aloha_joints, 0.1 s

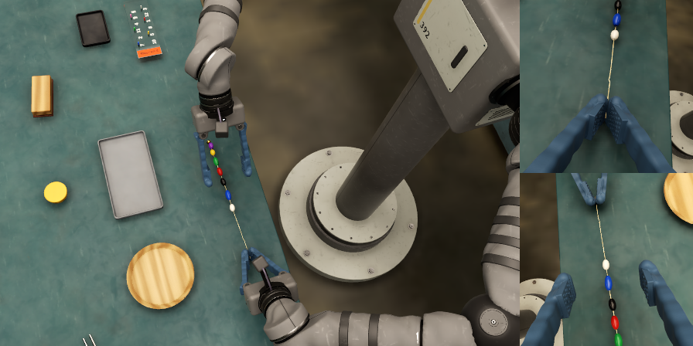R joints 74 25 -80 89 -108 72 -50, 557 57 110, 2 57 -82, 100 -2 1, 70. L joints 75 54 -101 78 -57 64 -110, 555 224 21, 0 -74 -67, -100 1 0, 0. Camera 752 478 1203, -22 -34 -92, -94 33 10
[1.309, 0.934, -1.765, 1.369, -1.002, 1.119, -1.920, 0.00, 1.297, 0.435, -1.404, 1.557, -1.885, 1.261, -0.873, 0.57]

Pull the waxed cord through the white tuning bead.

[1.307, 0.947, -1.761, 1.340, -1.002, 1.158, -1.962, 0.00, 1.328, 0.428, -1.419, 1.553, -1.894, 1.304, -0.875, 0.57]
